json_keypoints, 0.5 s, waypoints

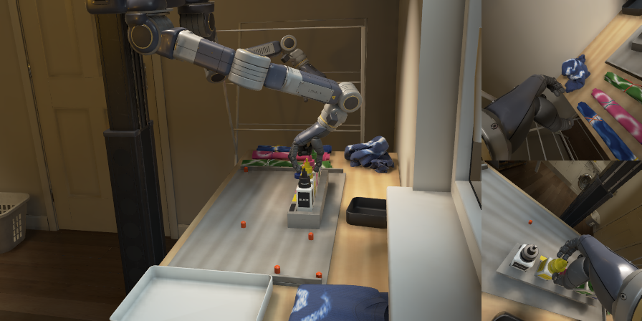R 492 -130 152, 0 0 -100, -100 9 0, 36, tips 15 21 124, 24 72 126, 6 72 125, -10 41 66, -21 39 59. L 463 459 227, 0 0 -100, -97 26 0, 60, tips 15 -9 124, 24 -84 125, 7 -84 125, -10 -40 66, -22 -39 60. Base. Camera 652 -1601 674, -22 92 -32, 97 22 -5
{"right": {"points": [491.8, -129.7, 272.3, 519.9, -132.1, 152.4, 464.5, -127.3, 152.2], "thumb": [14.9, 21.2, 124.4], "index": [23.7, 71.6, 125.7], "middle": [6.0, 72.0, 125.2], "ring": [-9.7, 40.7, 65.7], "little": [-21.3, 38.7, 59.2]}, "left": {"points": [463.3, 459.4, 347.3, 424.8, 469.4, 227.2, 501.8, 448.7, 227.3], "thumb": [15.0, -9.3, 124.5], "index": [23.8, -84.1, 125.4], "middle": [6.6, -84.1, 125.3], "ring": [-9.9, -40.0, 66.0], "little": [-21.6, -39.4, 60.0]}, "base": [0.0, 0.0, 0.000]}

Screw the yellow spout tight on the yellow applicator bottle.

{"right": {"points": [492.4, -128.5, 270.6, 507.9, -131.1, 150.6, 476.6, -127.9, 150.6], "thumb": [14.9, 25.1, 124.5], "index": [23.9, 64.5, 125.5], "middle": [6.0, 63.1, 125.3], "ring": [-9.7, 40.6, 65.4], "little": [-21.1, 38.7, 59.3]}, "left": {"points": [463.3, 459.6, 347.2, 424.7, 469.7, 227.1, 502.0, 448.9, 227.2], "thumb": [15.2, -9.0, 124.5], "index": [23.8, -84.3, 125.4], "middle": [6.8, -84.2, 125.4], "ring": [-10.0, -40.0, 66.0], "little": [-21.4, -39.4, 60.1]}}
